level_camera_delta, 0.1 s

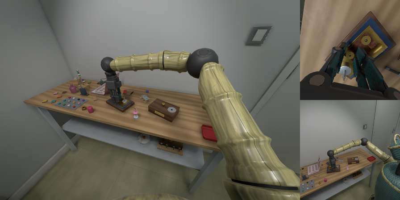R -236 395 590, 0 100 0, 15 0 99, 27. Head -2 35. Camera 467, 0 57 82, 100 0 0

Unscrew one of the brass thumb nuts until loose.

R500499500500552500500
